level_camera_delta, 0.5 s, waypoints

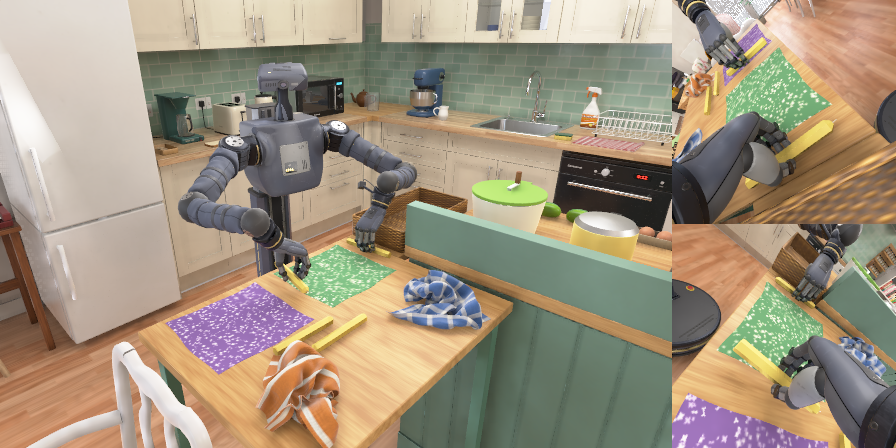R -137 633 1110, 0 100 0, 78 0 62, 17, tips 16 30 125, 21 62 126, 4 62 125, -13 61 122, -28 58 109. L 93 660 1347, 7 99 7, 70 -10 71, 18, tips 16 -31 124, 21 -64 125, 4 -64 125, -12 -63 121, -28 -62 110. Base. Camera 679, -1 40 92, 100 2 0

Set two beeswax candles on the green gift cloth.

R529488520500534500485t501520494i500489497m500495498r501497499l500500500 L500494500500500500485t500486496i499510497m500504499r499502500l500501500 B500500500
